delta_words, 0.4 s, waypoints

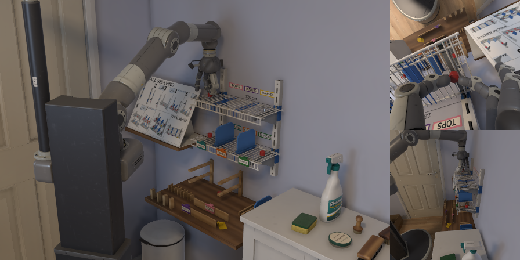R 67 606 2189, 2 100 2, -31 -2 95, 15, tips 0 -22 159, 30 98 175, 0 17 161, -30 98 174. Base. Camera 1131, 0 34 94, 100 0 0

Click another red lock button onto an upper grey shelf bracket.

R right 1 down 19 away 1 tipaway 0 close 14t500527481i500498501m500459468r500497501 B500500500
